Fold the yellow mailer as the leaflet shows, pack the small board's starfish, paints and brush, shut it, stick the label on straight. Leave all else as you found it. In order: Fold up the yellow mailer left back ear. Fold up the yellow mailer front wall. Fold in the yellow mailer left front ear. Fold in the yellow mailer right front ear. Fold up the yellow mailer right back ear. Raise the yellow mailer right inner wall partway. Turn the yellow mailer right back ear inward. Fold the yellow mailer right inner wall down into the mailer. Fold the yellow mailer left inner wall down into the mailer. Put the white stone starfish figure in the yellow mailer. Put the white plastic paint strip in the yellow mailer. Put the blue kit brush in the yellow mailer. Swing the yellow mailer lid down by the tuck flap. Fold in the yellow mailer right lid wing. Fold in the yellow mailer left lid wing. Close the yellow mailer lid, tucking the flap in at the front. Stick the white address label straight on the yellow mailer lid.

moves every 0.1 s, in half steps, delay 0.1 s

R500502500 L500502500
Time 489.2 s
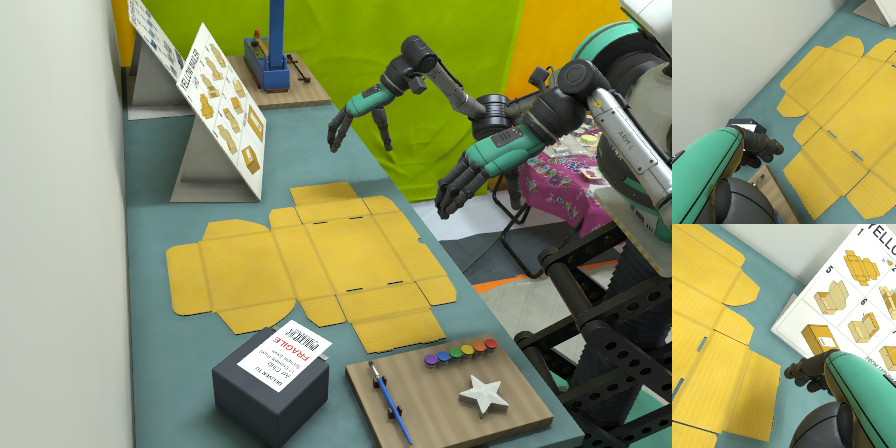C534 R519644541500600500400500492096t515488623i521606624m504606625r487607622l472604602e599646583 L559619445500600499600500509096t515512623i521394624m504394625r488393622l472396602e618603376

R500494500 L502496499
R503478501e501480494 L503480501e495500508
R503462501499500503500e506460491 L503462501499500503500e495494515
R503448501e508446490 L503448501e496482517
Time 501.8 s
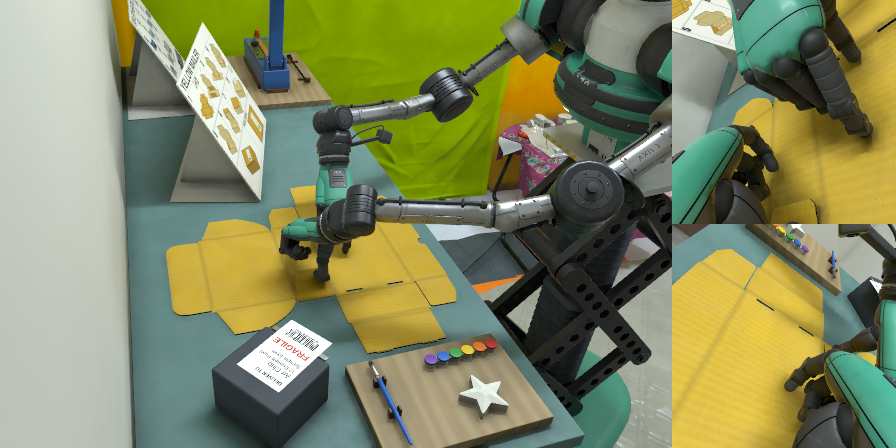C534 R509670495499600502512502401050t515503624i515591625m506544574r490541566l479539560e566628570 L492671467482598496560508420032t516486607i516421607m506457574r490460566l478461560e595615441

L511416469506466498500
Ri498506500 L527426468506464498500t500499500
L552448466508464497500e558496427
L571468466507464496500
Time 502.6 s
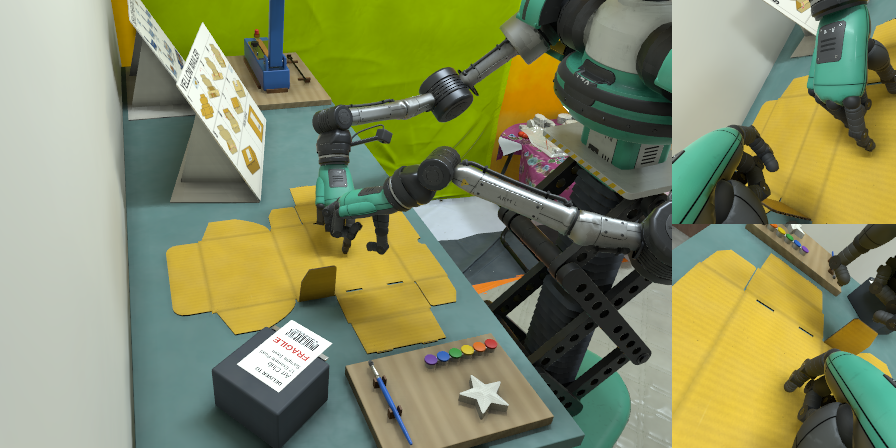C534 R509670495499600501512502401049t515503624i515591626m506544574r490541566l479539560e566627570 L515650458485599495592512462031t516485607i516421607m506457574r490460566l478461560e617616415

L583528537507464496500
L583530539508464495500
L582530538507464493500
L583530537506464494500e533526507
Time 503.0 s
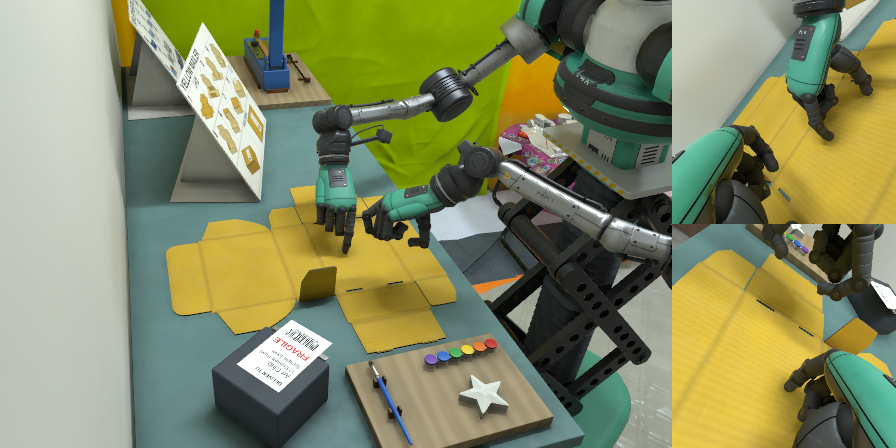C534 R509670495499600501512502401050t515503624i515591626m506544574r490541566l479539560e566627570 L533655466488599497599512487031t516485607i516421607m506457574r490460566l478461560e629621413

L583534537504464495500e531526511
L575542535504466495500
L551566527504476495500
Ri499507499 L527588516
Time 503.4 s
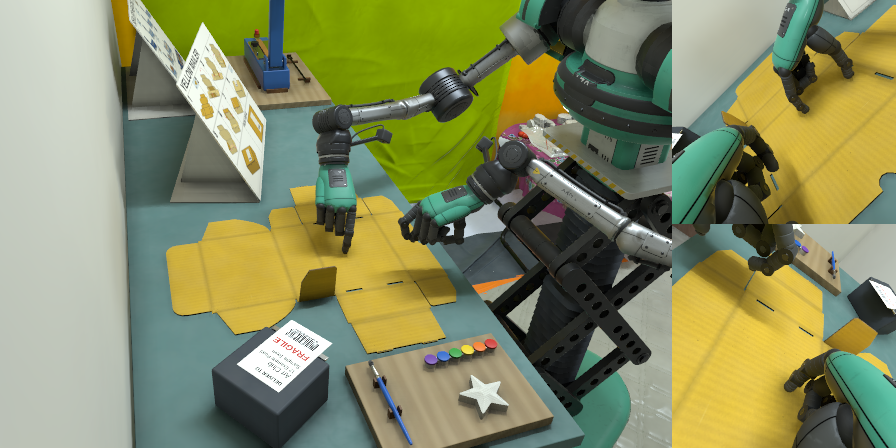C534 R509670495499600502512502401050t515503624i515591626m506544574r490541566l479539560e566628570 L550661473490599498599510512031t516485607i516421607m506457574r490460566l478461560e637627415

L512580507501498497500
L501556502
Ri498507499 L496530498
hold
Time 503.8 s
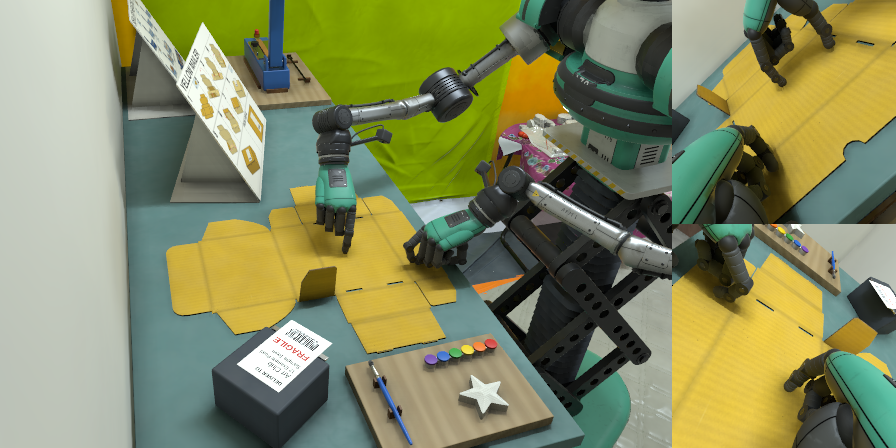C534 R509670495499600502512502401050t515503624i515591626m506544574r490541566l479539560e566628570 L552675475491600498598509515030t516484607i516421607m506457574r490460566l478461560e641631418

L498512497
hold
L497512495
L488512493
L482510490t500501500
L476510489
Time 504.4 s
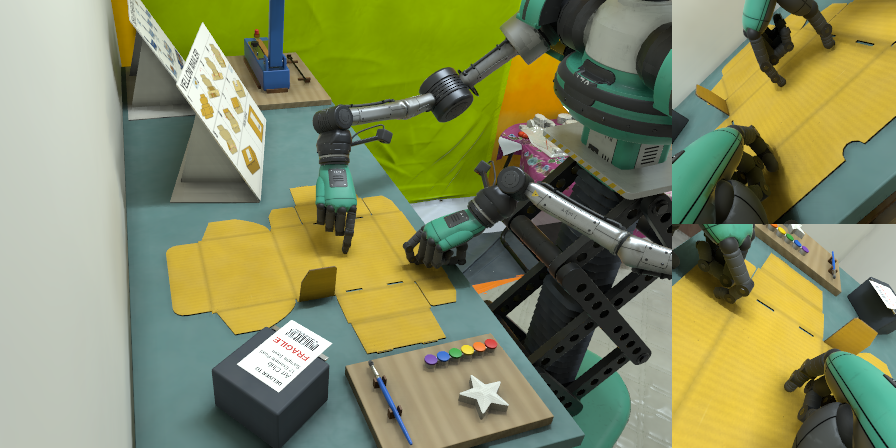C534 R509670495499600502512502401050t515503624i515591626m506544574r490541566l479539560e566628570 L552675475492600498599508515030t516484607i516421607m506457574r490460566l478461560e641631419

L475510490
Ri499507499
L492508495
Ri500504499 L495504496499500506500
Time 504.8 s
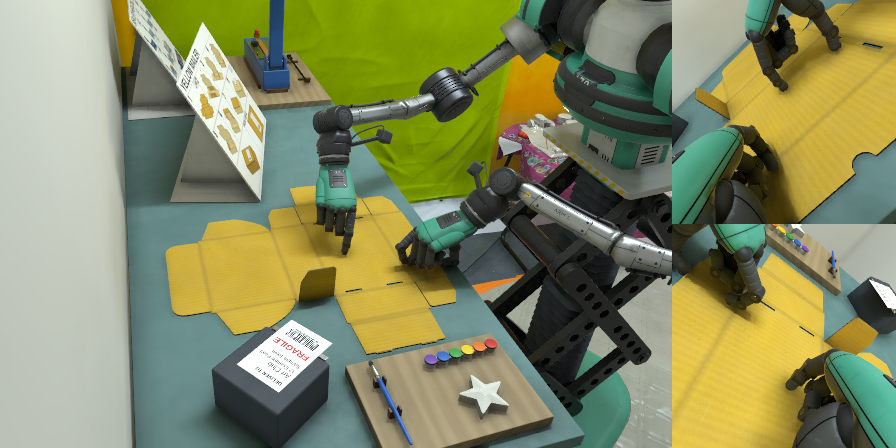C534 R509670495499600502512502401051t515503624i514594625m506544574r490541566l479539560e566628570 L549674474492600498599508515031t516485607i516421607m506457574r490460566l478461560e639631419

Ri501503499 L497500495499500513500
L497496495498500518500e515494490
Ri501502500 L498494497498500518500
Ri500501500 L496490498498500518500t499498499
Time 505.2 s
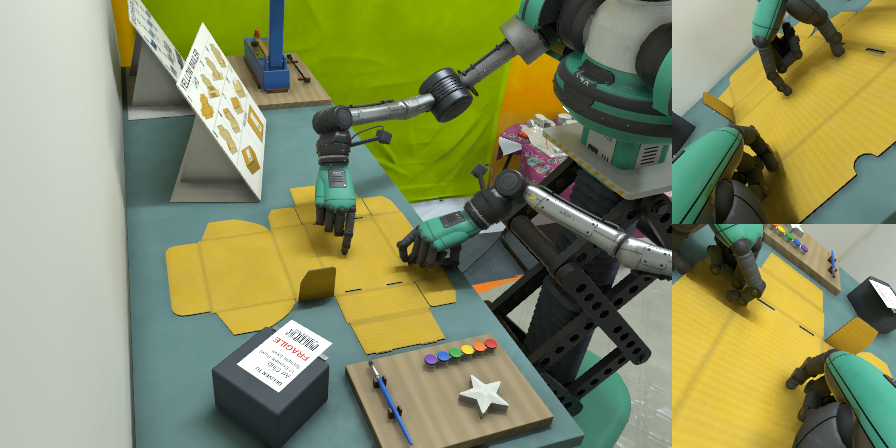C534 R509670495499600501512502401051t515503624i515595624m506544574r490541566l479539560e566628570 L548674474484599497598516515032t516486607i516421607m506457574r490460566l478461560e641631418

Ri501500501 L497486499498500518500
Ri501499501 L496484498498500518500
Ri501498501 L493482497496500519500
L492476495495500522500
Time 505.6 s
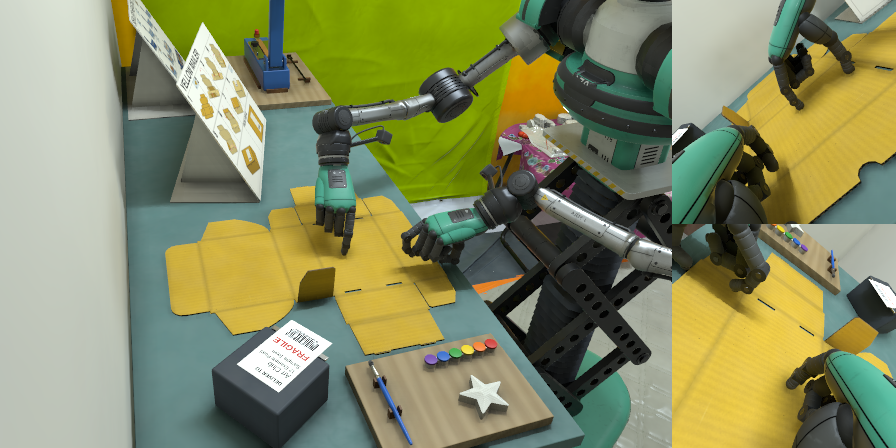C534 R509670495499600502512502401052t515503624i514595625m506544574r490541566l479539560e566628570 L548670474471596495594530514030t516484607i516421607m506457574r490460566l478461560e645631417

Ri501497501 L488466496498500523500
Ri501497501 L480464494t501501500
Ri501496501 L467468490501500497500
Ri501496501 L455476486502500482500
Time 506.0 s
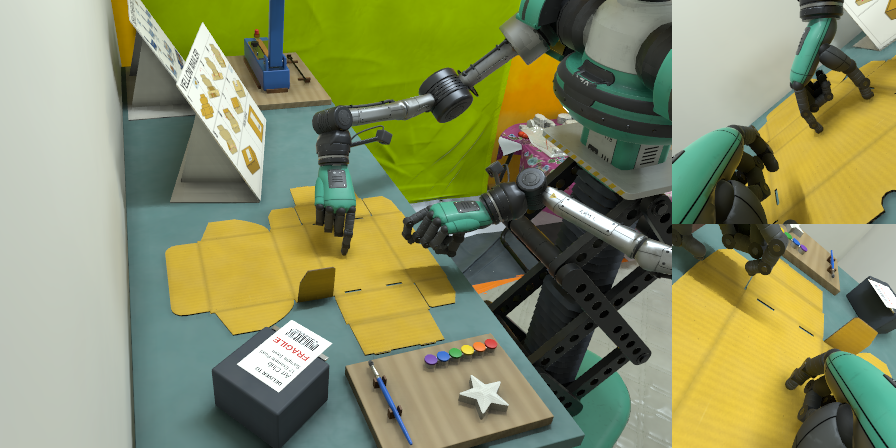C534 R509670494499600501512502401051t515503624i514594625m506544574r490541566l479539560e566628570 L545663473458591493590542514030t515484607i516421607m506457574r490460566l478461560e647631417

Ri501495501 L449486483503500472500e433486500
L444494484504500466500e427484504
Ri501495501 L439502482504500466500
L436514482505500471500
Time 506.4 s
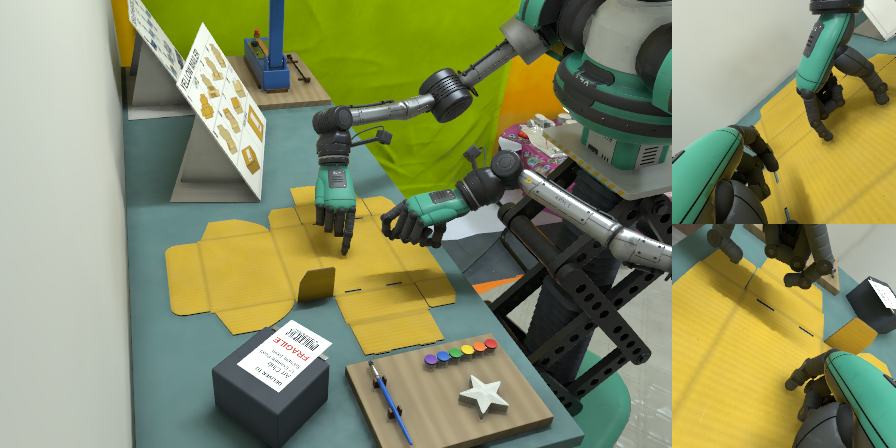C534 R509670494499600501512501401051t515503624i515593625m506544574r490541566l479539560e566628570 L536659470475597495595526515030t516484607i516421607m506457574r490460566l478461560e634628417

Ri502494501 L435528480505500478500
L440542481503500486500
Ri502493501 L451550484
L470536491
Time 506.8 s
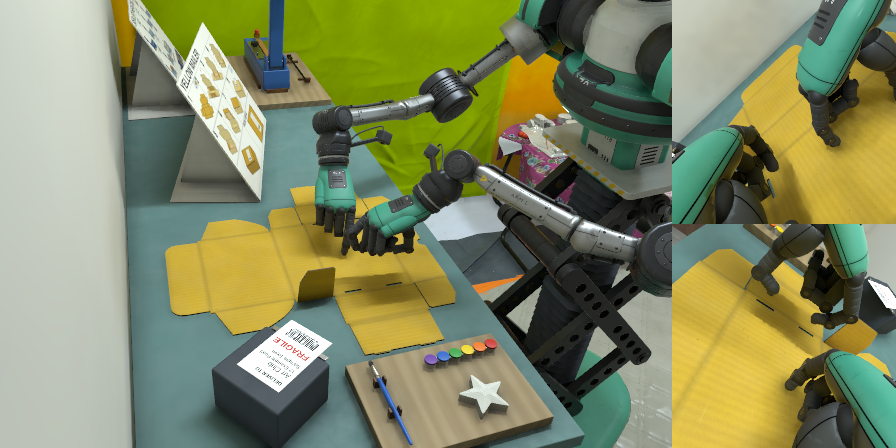C534 R508670494499600501512501401051t515503624i515593625m506544574r490541566l479539560e566628570 L524663466492600498598508515030t516484607i516421607m506457574r490460566l478461560e622627422

L490512499499502503500
Ri501493501 L509470513500514500500
L524440523500526496500
Ri501492501 L536436515500532496500
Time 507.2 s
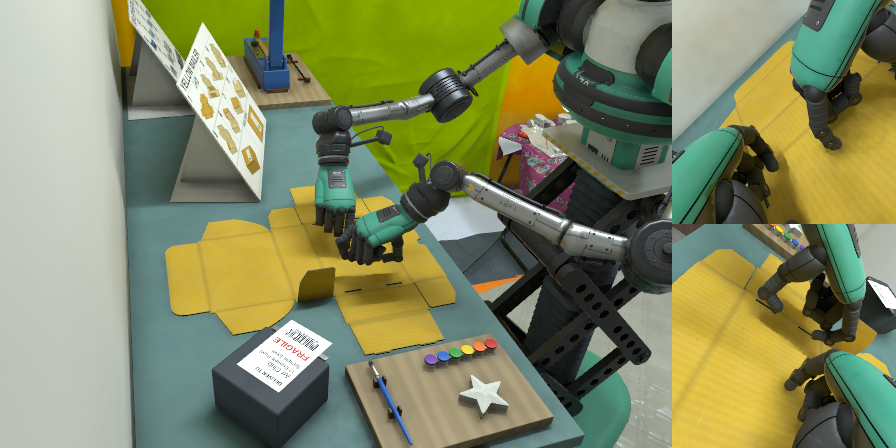C534 R508670494499600501512501401050t515503624i515593625m506544574r490541566l479539560e566628570 L521665466492600499599508511030t516484607i516421607m506457574r490460566l478461560e621627423

L548452497498534494500
L565472475498534494500e547460441
L573486458500534493500
Ri502491501 L577498453500534493500
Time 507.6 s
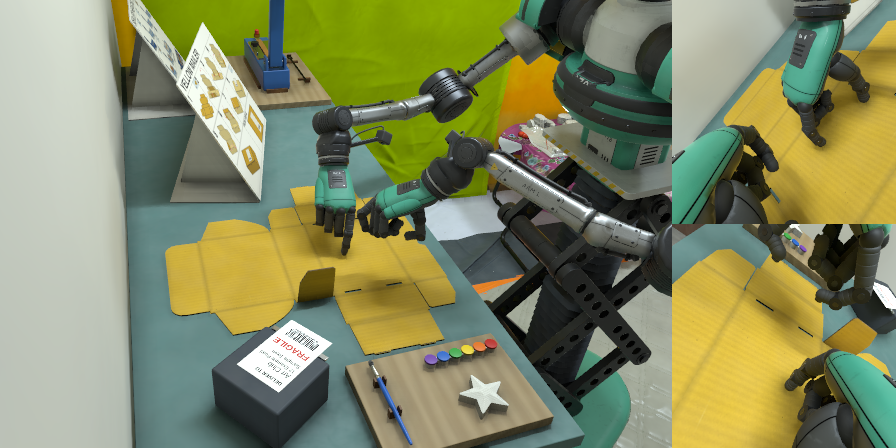C534 R508670494499600501512501401050t515503624i515593625m506544574r490541566l479539560e566628570 L531654467495600499599505487030t516484607i516421607m506457574r490460566l478461560e626621414

L572508456500532493500
L553538468501524494500
L531568482502514496500
Ri502491501 L513574491
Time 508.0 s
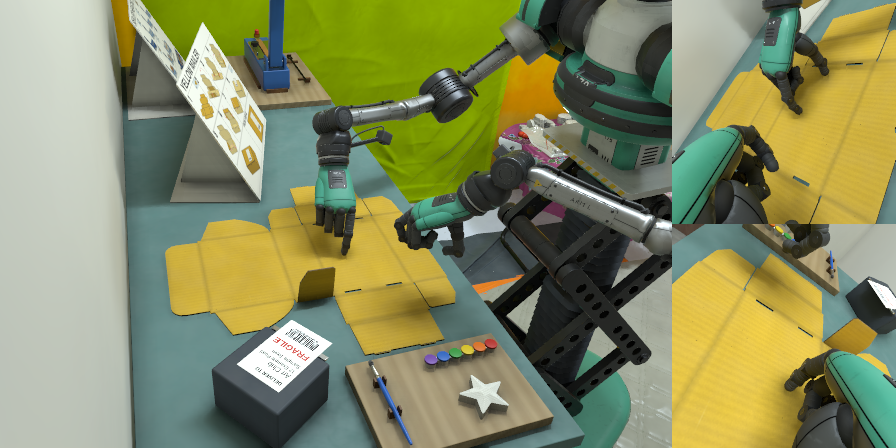C534 R509670494499600501512501401050t515503624i515592625m506544574r490541566l479539560e566628570 L546655458499600499594501466030t516484607i516421607m506457574r490460566l478461560e640613404

L503560498
L498534501
Ri501490501
hold
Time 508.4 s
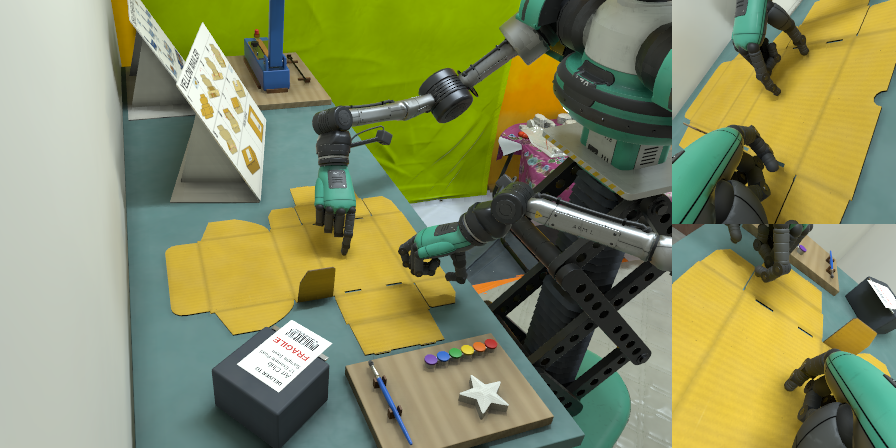C534 R508670494499600501512501401050t515503624i515592625m506544574r490541566l479539560e566628570 L548667457500600500593500464030t516484607i516421607m506457574r490460566l478461560e643615405

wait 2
L497504499
Ri502490501 L494506499
L494508499
hold
Ri502489501
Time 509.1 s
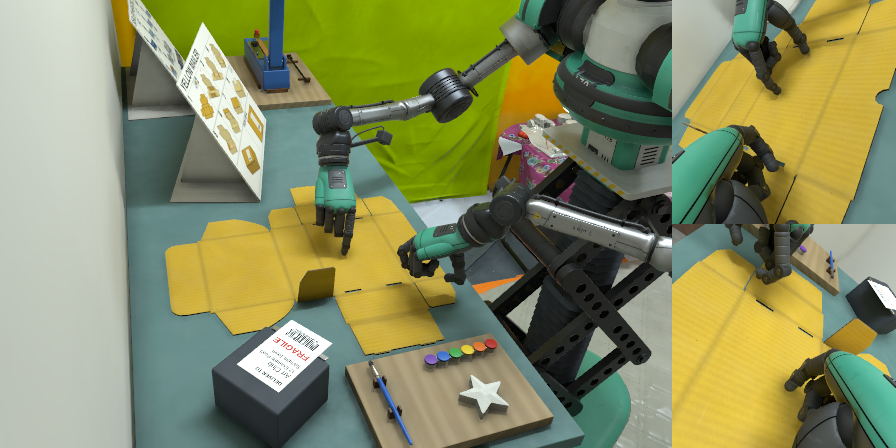C534 R509670494499600501512501401050t515503624i515592625m506544574r490541566l479539560e566628570 L547667457500600500593500464030t516484607i516421607m506457574r490460566l478461560e643615405

hold
L499502503500498500500
L501498516498486501500
L503492531499474503500
L505488537502468506500
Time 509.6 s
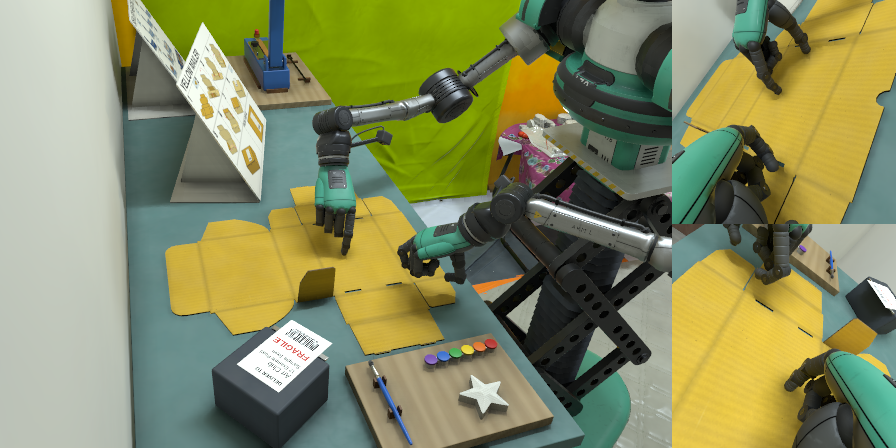C534 R509670494499600501512501401050t515503624i515592625m506544574r490541566l479539560e566628570 L548667458499600499595500468030t516484607i516421607m506457574r490460566l478461560e643616406

L505488537502466506500
L505490537500466504500
Ri502489501 L505490537500466504500
L506496534500466504500
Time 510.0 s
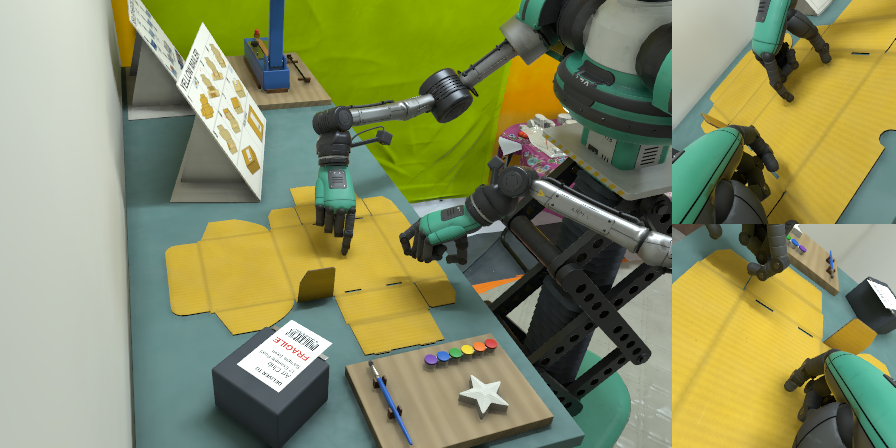C534 R509670494499600501512501401050t515503624i515592625m506544574r490541566l479539560e566628570 L549664466495600500600505492030t516484607i516421607m506457574r490460566l478461560e642622410

L507506529500468504500
L505540523499478503500e496528527
L503570519498490501500e504522521
L502572511
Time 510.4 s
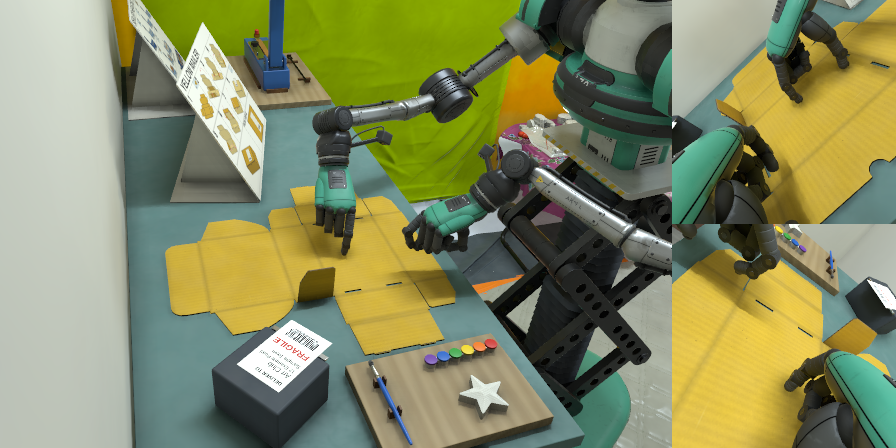C534 R509670494499600501512501401050t515503624i515592625m506544574r490541566l479539560e566628570 L551666472492600499599508513030t516484607i516421607m506457574r490460566l478461560e641630417

Ri502488501 L500550504
L500528500
Lt500501500
hold
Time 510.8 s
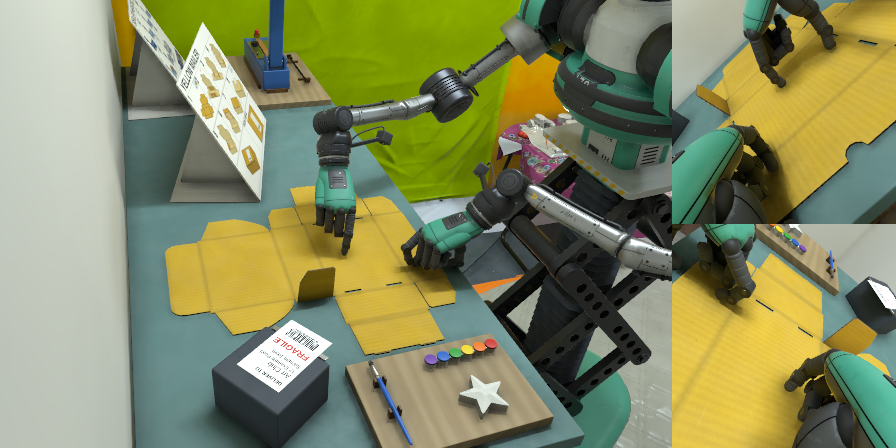C534 R509670494499600501512501401050t515503624i515592625m506544574r490541566l479539560e566628570 L551675474491600498599509514029t516483607i516421607m506457574r490460566l478461560e642632419

L497518499500500500500
L496516498t501502501
L493514497
L490512495t502503501
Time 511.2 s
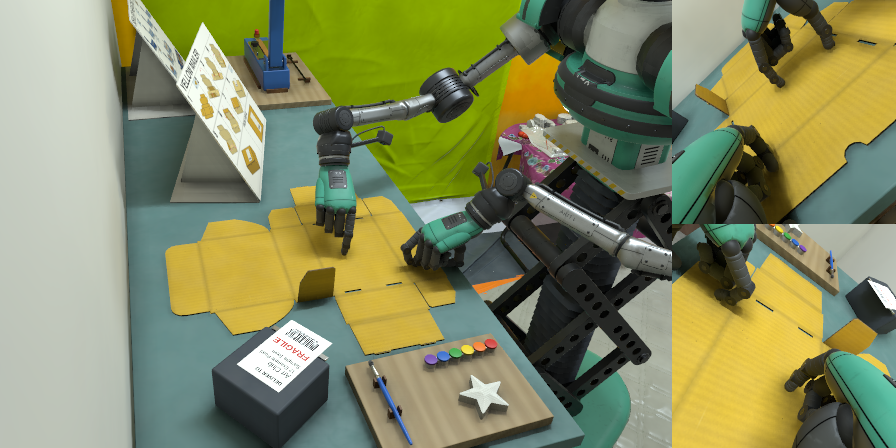C534 R509670494498600501511501401050t515503624i515592625m506544574r490541566l479539560e566628570 L551675474492600499599508514030t515484607i516421607m506457574r490460566l478461560e641632419

L487512494
L485510495
L486510497t501500500
L488510496
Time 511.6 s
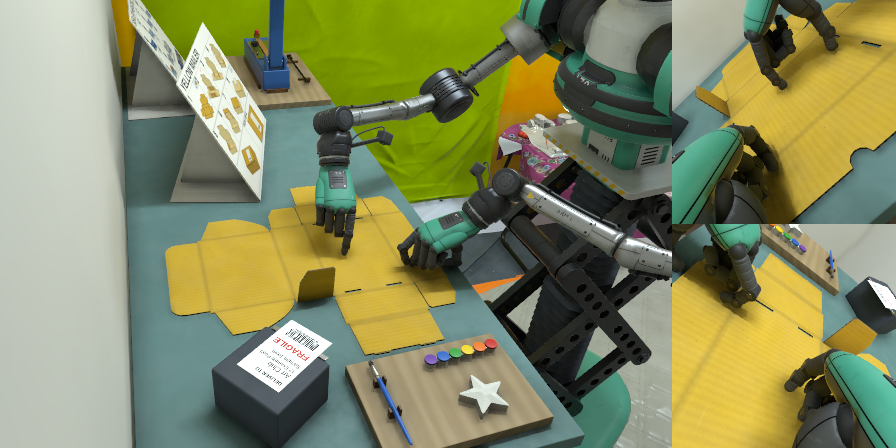C534 R509670494499600501511501401050t515503624i515592625m506544574r490541566l479539560e566628570 L549674473492600499599508514032t516486607i516421607m506457574r490460566l478461560e640632419

L490510495
L490510495t500499500
hold
L492510495
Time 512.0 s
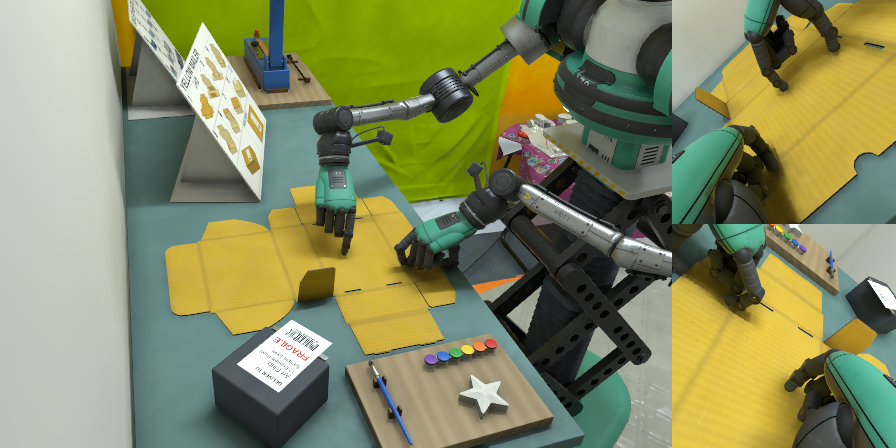C534 R509670494498600501511501401050t515503624i515592625m506544574r490541566l479539560e566628570 L548674473492600499599508514032t517486607i516421607m506457574r490460566l478461560e640632420

L492508495499500503500t499498500
L493506497499500506500
Ri503487502 L495504496498500508500
L495502496499500510500t499497499
L495500496497500514500
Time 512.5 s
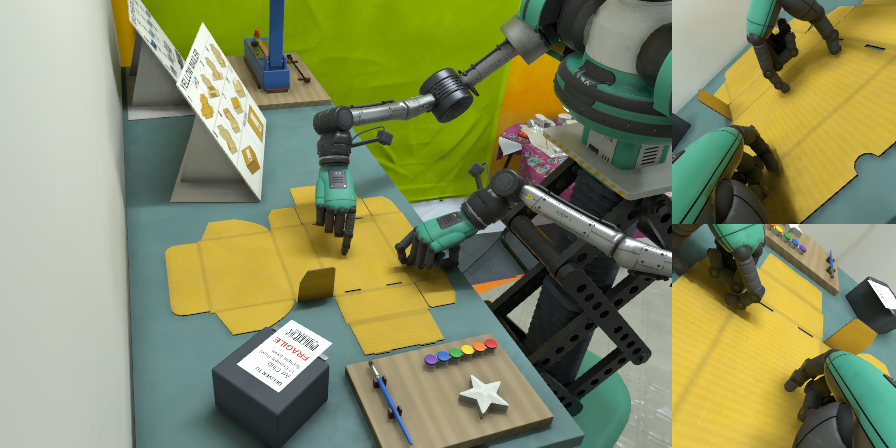C534 R509670494498600501511501401050t515503624i515591625m506544574r490541566l479539560e566628570 L548674473489599498598511514032t517486608i516421607m506457574r490460566l478461560e641632419

L493496497496500517500t498497499
Ri503488500 L493494497498500516500
L493492497499500513500
hold
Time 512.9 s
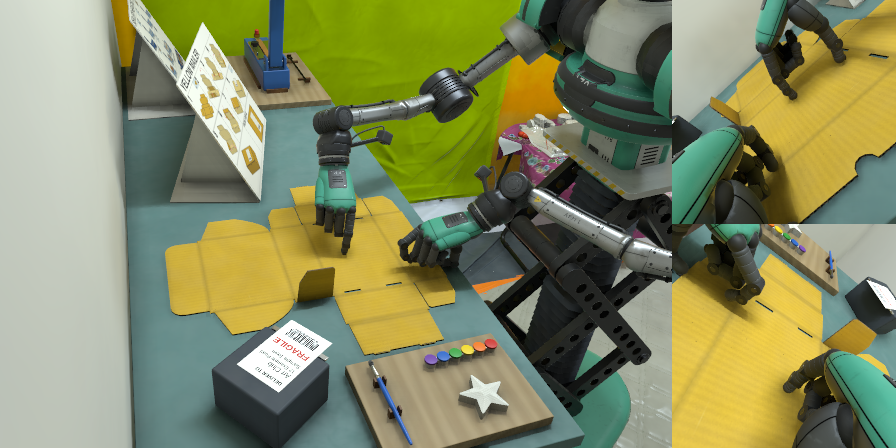C534 R509670494499600501511501401049t515503624i515590626m506544574r490541566l479539560e566628570 L548673473479598497597521514031t516485608i516421607m506457574r490460566l478461560e644632419

Lt498497498
Ri502491500
Lt498496498
Ri502492501 L492500495499500503500
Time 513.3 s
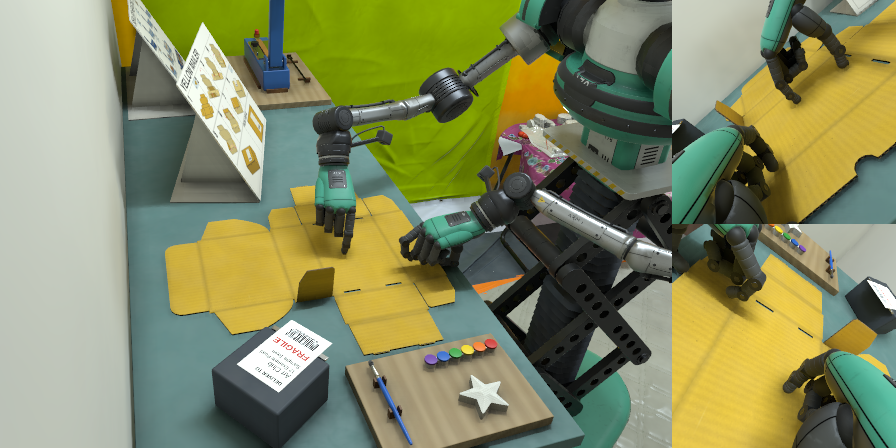C534 R509670494499600501511501401049t515503624i516589626m506544574r490541566l479539560e566628570 L548672473476597497596524514031t516485608i516421607m506457574r490460566l478461560e645632419

Ri501493501 L495496496497500514500
Ri501494501 L499492498496500527500
L502492499496500531500e530498495
Ri501495501 L502490499496500534500
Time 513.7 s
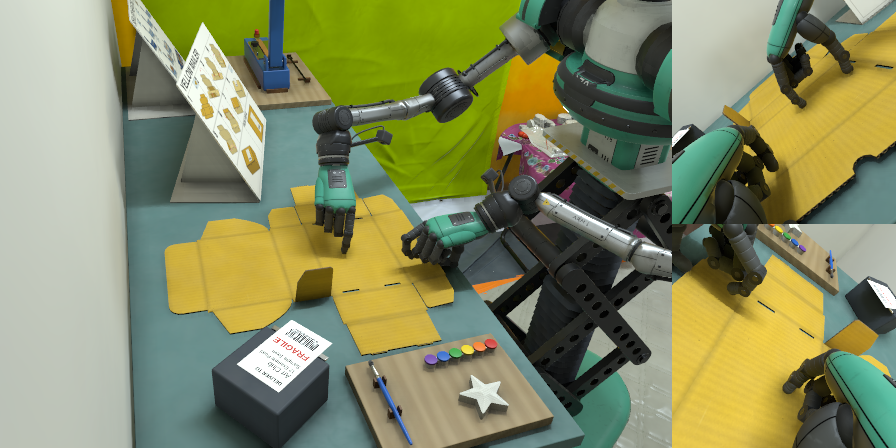C534 R508670494499600501511501401048t515503624i516588626m506544574r490541566l479539560e566628570 L548671473467594495593533514029t515483607i516421607m506457574r490460566l478461560e648633419

Ri501496501 L502490499496500534500t500499499
L502488499496500531500t500500499
Ri501497501 L500484500496502524500
L497482499496502517500
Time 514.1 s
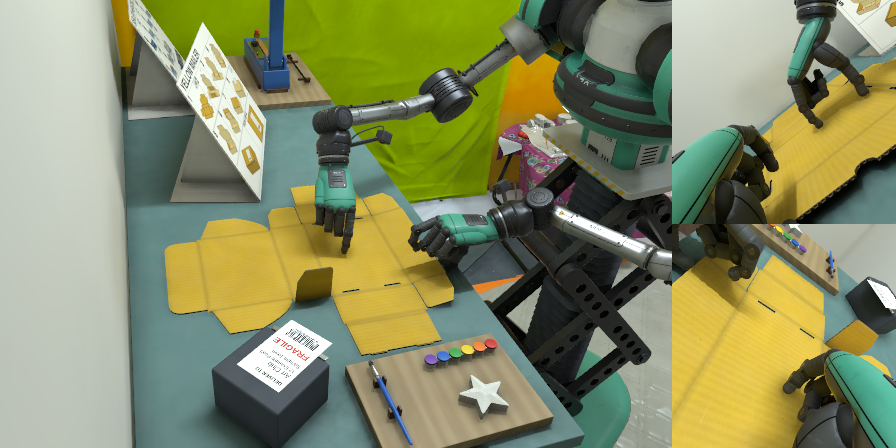C534 R508670494499600501512501401048t515503624i516589626m506544574r490541566l479539560e566628570 L548668473446584492583555512029t515483607i516421607m506457574r490460566l478461560e655633419

Ri501498500 L492478498499500510500
L485474495
Ri500499500 L478470495500500496500t501500498
L471472492501500490500
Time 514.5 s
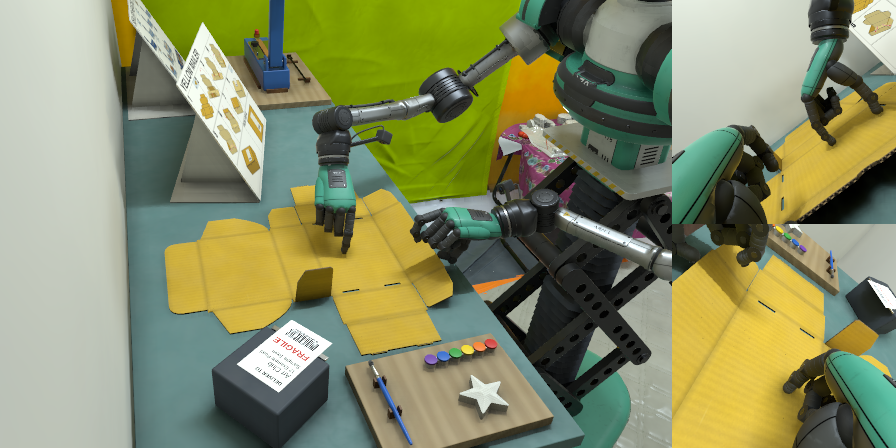C534 R508670494499600501512501401049t515503624i515589626m506544574r490541566l479539560e566628570 L547663473439579492578562511030t515484607i516421607m506457574r490460566l478461560e656633419

Ri500499501 L462474489502500484500
Ri501500501 L456478488503500479500
L451486487503500472500t500500499
Ri501500500 L445494485504500466500e428486496
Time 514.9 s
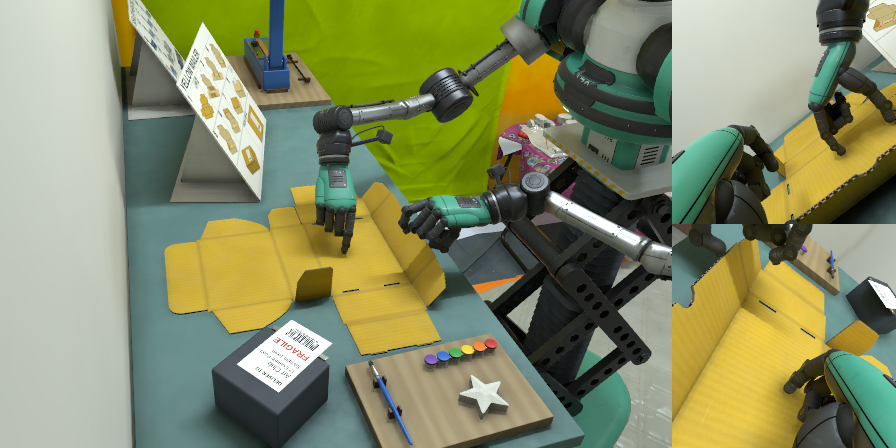C534 R509670494499600501512502401049t515503624i515589626m506544574r490541566l479539560e566628570 L541657471447584492583554512030t516484607i516421607m506457574r490460566l478461560e649632418

Ri501501500 L444504484505500463500e423484499
L443514482506500461500
L443526482506500461500
Ri501501500 L443534482505502463500
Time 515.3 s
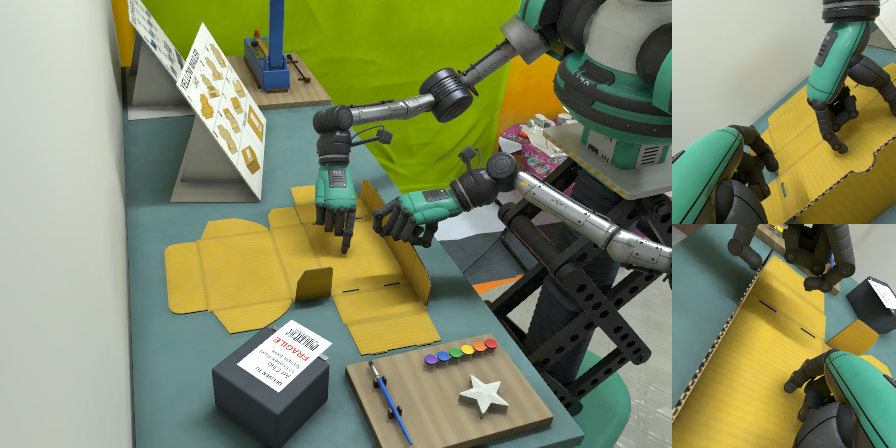C534 R509670494499600501512502401049t515503624i515590626m506544574r490541566l479539560e566628570 L531657468469595495594531514030t516484607i516421607m506457574r490460566l478461560e634630418

L447542484505502471500
Ri501501500 L455546486503500479500
L466544488
L477538491t499502500
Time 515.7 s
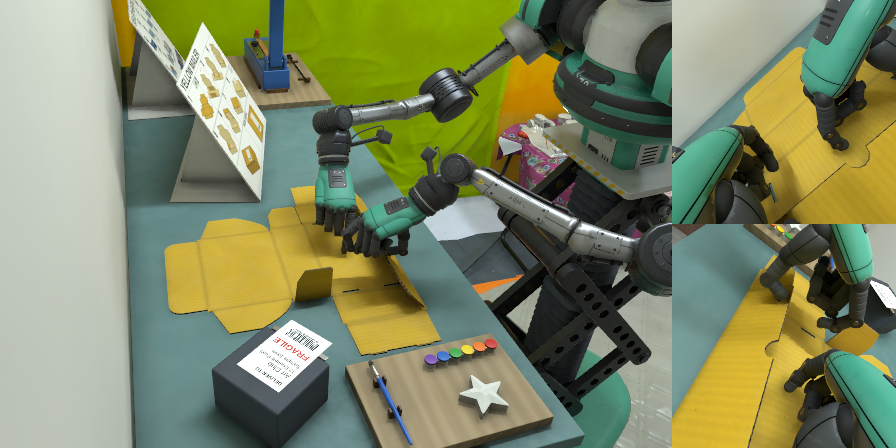C534 R509670495499600501512502401049t515503624i515590625m506544574r490541566l479539560e566628570 L522664466490599499598510514029t516483606i516421607m506457574r490460566l478461560e622628423

L486532493
Ri502501501 L492526495499502498500
Ri503501501 L503492508500514496500
L516460518500526496500
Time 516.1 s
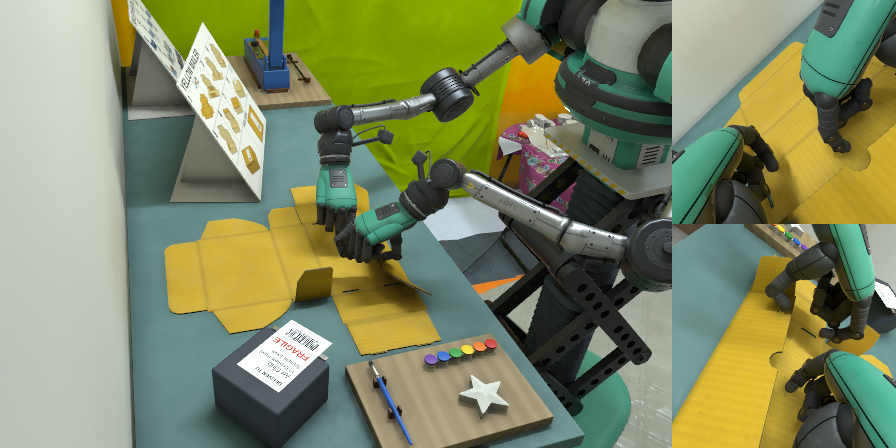C534 R509670495498600502511502401049t515503624i514591625m506544574r490541566l479539560e566628570 L520665465492600499599508514031t515485607i516421607m506457574r490460566l478461560e620628424

L533444514501534497500
Ri501502500 L550452496500536496500
Ri501502500 L566472474498536494500e549460440
Ri501502500 L573486458500534493500t501500500
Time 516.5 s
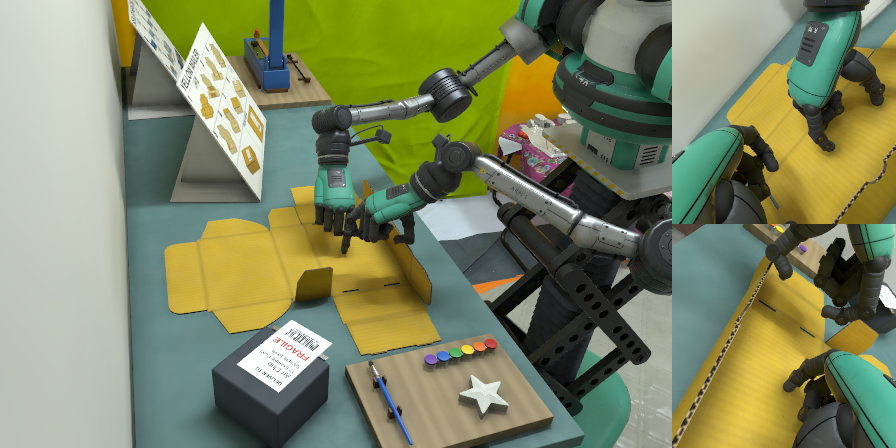C534 R508670495499600501512501401049t515503624i516591626m506544574r490541566l479539560e566628570 L526655467495600499600505492030t515484607i516421607m506457574r490460566l478461560e623624418

L576498451500534493500
L571510454501534494500
Ri500503500 L553540468501524494500
L533568481501514494500
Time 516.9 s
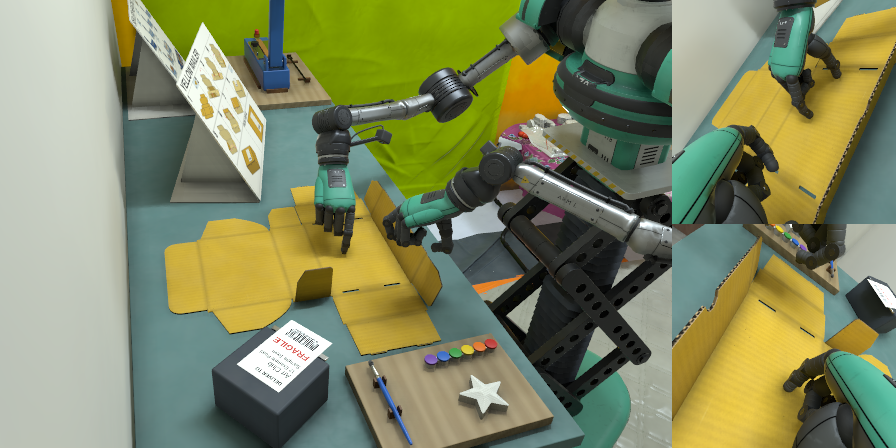C534 R508670495499600501512501401049t515503624i516591626m506544574r490541566l479539560e566628570 L542653458498600499595502468030t516484607i516421607m506457574r490460566l478461560e637615406

L516574492
L503558498502502499500
L498534501
L497514499
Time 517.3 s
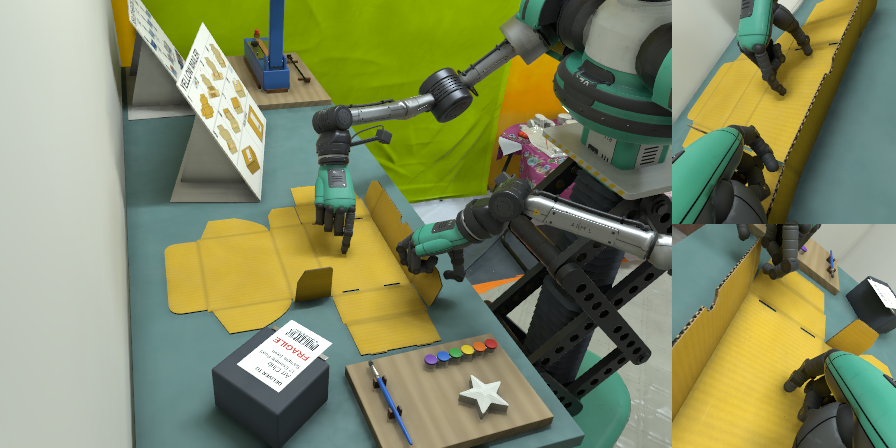C534 R508670495499600501512501401049t515503624i515591626m506544574r490541566l479539560e566628570 L547666456500600500593500463030t516484607i516421607m506457574r490460566l478461560e642616406

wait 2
Ri500504500
L497506499
L493510497
Ri500504499 L487512494500504500500
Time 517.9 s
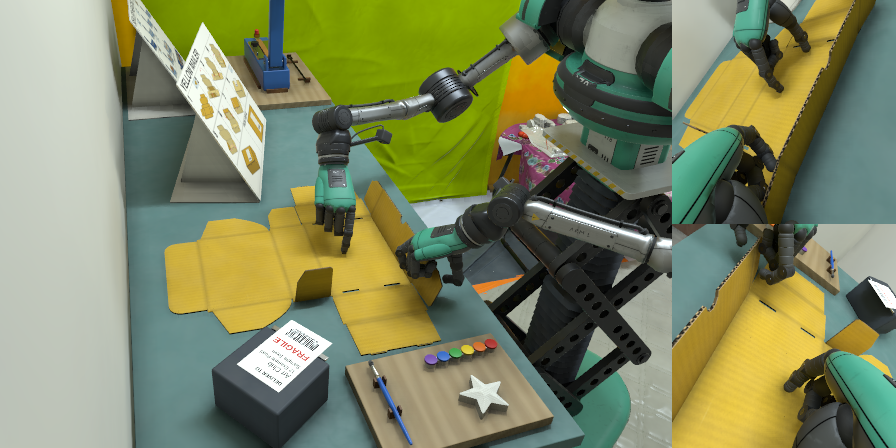C534 R508670495499600501512501401049t515503624i515591626m506544574r490541566l479539560e566628570 L547667456500600500593500463030t516484607i516421607m506457574r490460566l478461560e642616406

L460504486500512500500
L435492480500522500500
Ri501504500 L431488490500528500500
L442490506500530500500t499500500
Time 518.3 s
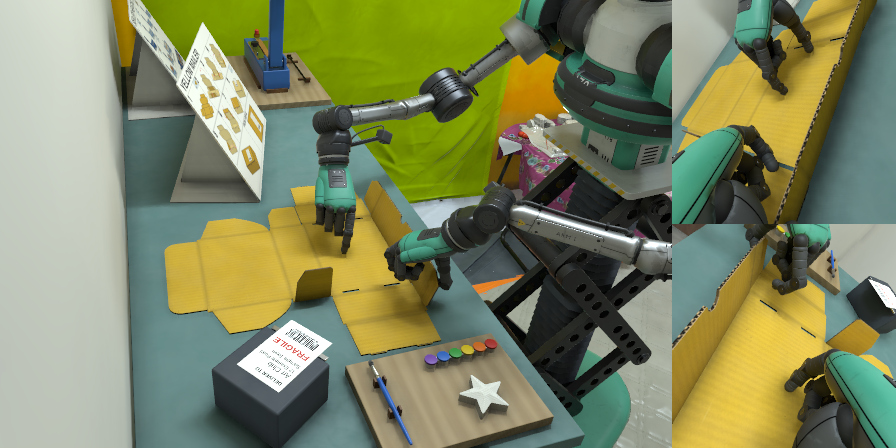C534 R509670495499600502512502401050t515503624i515591625m506544574r490541566l479539560e566628570 L540667454500600500589500455031t516485607i516421607m506457574r490460566l478461560e637617408

L454492520500532500500
L462492529500534500500
L471496540500534500500
L479498549501534502500
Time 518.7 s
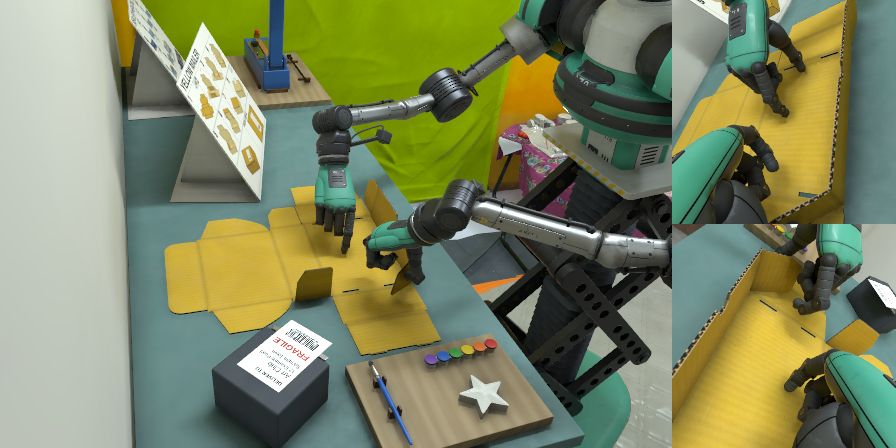C534 R508670495499600502512502401050t515503624i515591625m506544574r490541566l479539560e566628570 L530665458500600500576499435031t516485607i516421607m506457574r490460566l478461560e625618412

L493502555501534502500
L506508558500532500500
L525518560500528500500
R503522501 L535522558502522499500t501498499
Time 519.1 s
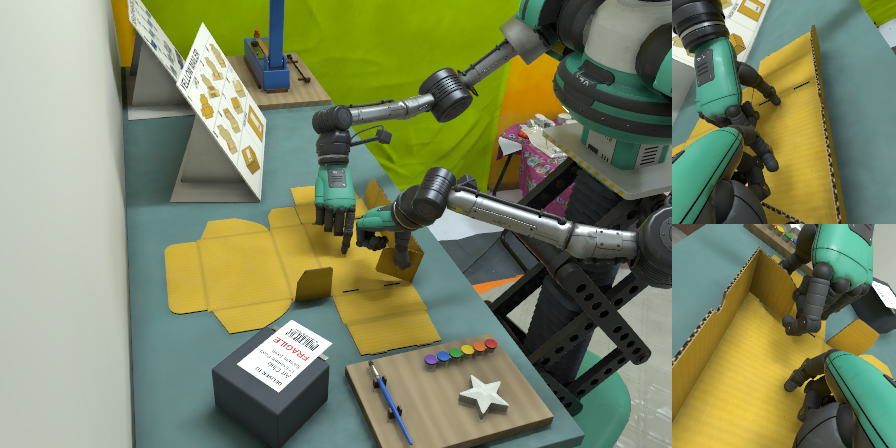C534 R508670495499600501512502401050t515503624i515591625m506544574r490541566l479539560e566628570 L528664469500600500558500418032t514486607i516421607m506456574r490460566l478461560e618619418

R503510501 L522492534502512499500
R503494501t500498500i500506500 L500452507
R502482499t500496500i501508500 L487432491t502500500
R500468500t500496500i500504500 L485430488t501503503i499498504e477466491
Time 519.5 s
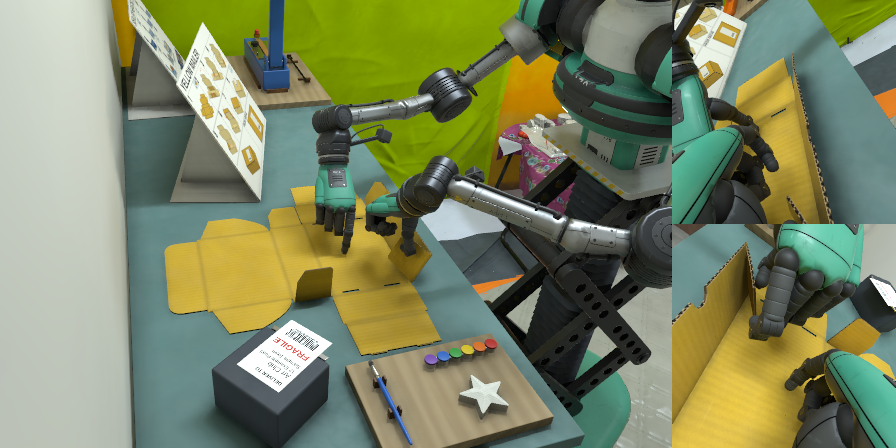C534 R509670495499600503512503401052t515502624i515595625m506544574r490541566l479539560e566628570 L533661477500600500549500413030t515484607i516421607m506456574r490460566l478461560e617619418

R501444502i500499500 L473434470496504498500t500508511i499492512
R499424506500502500500t500503500i500496500 L456446454493506497500t499511515i499488517
R492430524500516500500t500507497i499491499 L434472471493508497500t500511514
R487450546500530500500t500510492i499488491 L419506495495508496500t501505507
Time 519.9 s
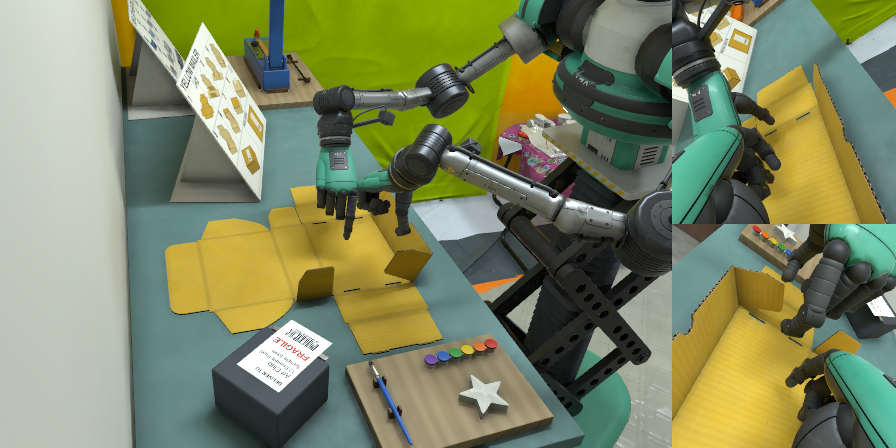C534 R509658495499600504511505401056t515499624i515597625m506544574r490541566l479539560e564625571 L527647471501600498547498412041t516491617i515413620m506456574r490460566l478461560e611612418

R498472563497538499500t500512484i500487486 L434546509496506498500t500502503
R515484567497538499500t501511489i501489490 L462578511t501501501
R530494564497538499500t501513498i502487498m500500498r500500498l500500498 L486598504
R538498559497538499500t500501496i500499496m500500501r500499500l501500500 L497600499t499501499
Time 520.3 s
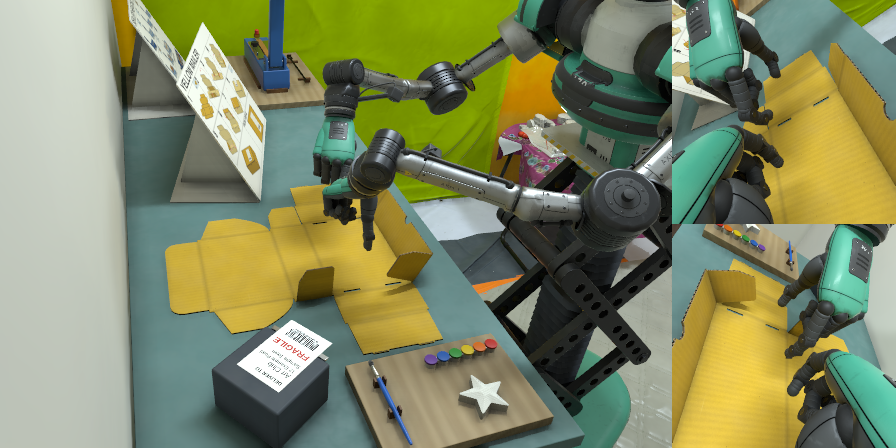C534 R508650507499600503486503401033t516514611i515580613m506544574r490541566l479539560e567628583 L514654471503600496543495410049t516497625i515409625m506456574r490460566l478461560e600611428

R545502554497540499500i500501494m500500501l500500501 L502578499
R549506550497540499500m500500501r500500501l500500501 L501552502
R553512542499538498500t500498498 L500538500498500501500t499500500
R553522535499536498500 L502538499
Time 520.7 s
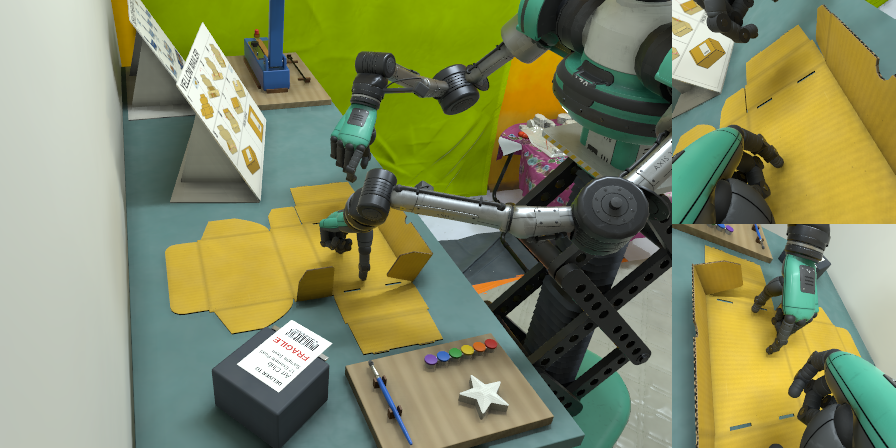C534 R518649518500600501459500409030t516516608i516578608m506544574r490540566l479539560e579634597 L513669471503600496543495410050t515498624i515409625m506456574r490460566l478461560e601616432

R543550522500526500500 L503540498
R529578512500516500500 Li500497500
R514582503 L502538496i500497501
R502566499 Li500496501
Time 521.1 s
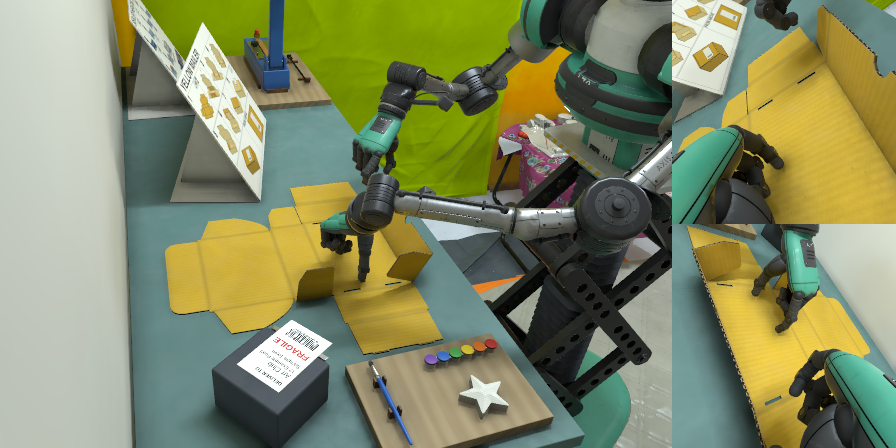C534 R528658524499600500441499419031t516515607i516578608m506544574r490540566l479539560e592638605 L513670471500600499543499410049t515497624i515411625m506456574r490460566l478461560e601617432

R496538498 L502536496491500494500
hold
R496506500 Li500495500
L502538499
